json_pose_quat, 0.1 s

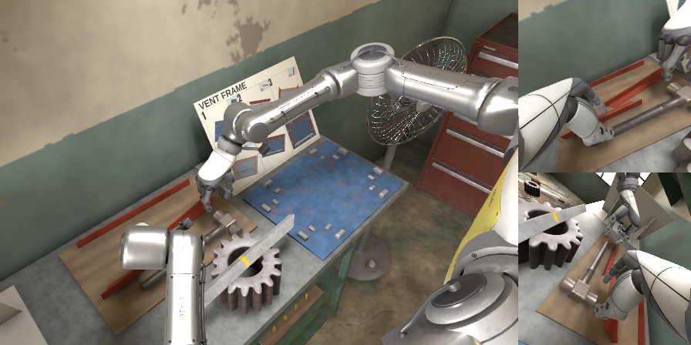R 681 61 91, 0 0 -100, 13 99 0, 30, tips 13 19 134, 16 83 136, 7 47 80, -11 43 72. L 675 269 94, -4 -25 -97, -99 13 0, 17, tips 15 -27 134, 16 -74 135, 7 -47 80, -11 -44 72. Base. Camera 177 543 834, 44 -58 -68, -79 -61 0
{"right": {"position": [0.681, 0.061, 0.091], "rotation": [0.000, -0.064, -0.998, 0.001], "gripper": 0.030, "thumb": [0.013, 0.019, 0.134], "index": [0.016, 0.083, 0.136], "middle": [0.007, 0.047, 0.080], "ring": [-0.011, 0.043, 0.072]}, "left": {"position": [0.675, 0.269, 0.094], "rotation": [0.098, 0.653, -0.746, 0.085], "gripper": 0.017, "thumb": [0.015, -0.027, 0.134], "index": [0.016, -0.074, 0.135], "middle": [0.007, -0.047, 0.080], "ring": [-0.011, -0.044, 0.072]}, "base": [0.000, 0.000, 0.000]}

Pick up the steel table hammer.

{"right": {"position": [0.680, 0.063, 0.061], "rotation": [0.001, -0.068, -0.998, 0.002], "middle": [0.007, 0.047, 0.081], "ring": [-0.010, 0.043, 0.071]}, "left": {"position": [0.675, 0.271, 0.065], "rotation": [0.099, 0.653, -0.746, 0.085], "gripper": 0.018, "thumb": [0.014, -0.027, 0.134], "middle": [0.007, -0.047, 0.081]}}
